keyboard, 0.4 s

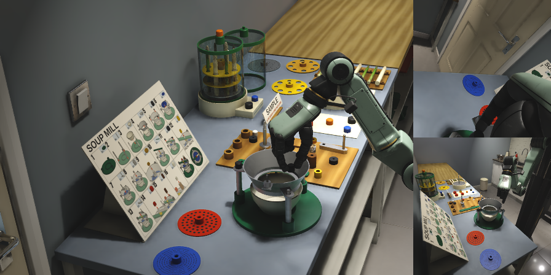R 158 854 1359, -2 100 0, -95 -2 -31, 6, tips 19 37 149, 21 71 150, 8 54 78, -13 51 69. Base. Camera 1059, -3 49 87, 100 6 0

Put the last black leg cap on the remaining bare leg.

> a7 f27 s11 q6 x6
